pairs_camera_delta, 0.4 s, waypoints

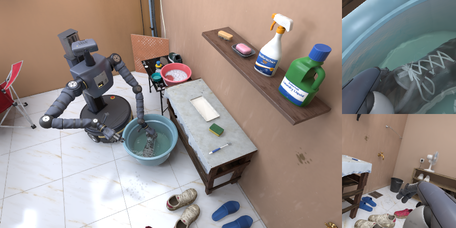R -369 183 1501, 67 56 50, 49 18 -85, 70, tips 15 4 124, 23 89 125, 6 89 125, -10 40 66, -22 39 59. L -203 246 2066, -2 73 68, -95 -23 21, 65, tips 20 -9 125, 20 -90 125, 4 -88 126, -13 -86 122, -27 -87 110. Base. Camera 1847, -1 -65 -76

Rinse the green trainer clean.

R: position x=+0 y=+0 z=+0 grip=+1 thumb thumb_x=+0 thumb_y=+0 thumb_z=+0 index index_x=+0 index_y=+0 index_z=+0 middle middle_x=+0 middle_y=+1 middle_z=+0 ring ring_x=+0 ring_y=+0 ring_z=+0 little little_x=+0 little_y=+0 little_z=+0 | L: position x=+7 y=+2 z=+0 rotation rx=+0.5 ry=+0.0 rz=+0.1 grip=-15 thumb thumb_x=+0 thumb_y=-49 thumb_z=-15 index index_x=+0 index_y=+31 index_z=-3 middle middle_x=+0 middle_y=+20 middle_z=-4 ring ring_x=+0 ring_y=+6 ring_z=+0 little little_x=+0 little_y=-1 little_z=+0 | base forward=+0 left=+0 turn_left=+0.0
